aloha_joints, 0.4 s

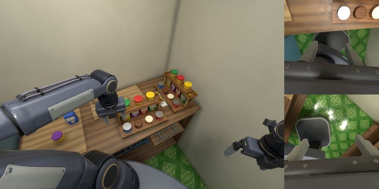R joints -22 -7 -23 120 -25 68 8, 309 -288 233, 0 0 -100, 0 -100 0, 110. L joints 2 -18 8 125 -18 76 50, 254 253 267, 0 0 -100, 64 -77 0, 63. Torso joints 533. Base. Head 23 46. Camera 45 31 727, 63 27 -73, 39 -92 0
[0.032, -0.313, 0.139, 2.178, -0.316, 1.323, 0.881, 0.57, -0.378, -0.117, -0.404, 2.091, -0.430, 1.185, 0.146, 1.00, 0.533, 0.000, 0.000, 0.000, 0.397, 0.811]

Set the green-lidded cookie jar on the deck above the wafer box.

done
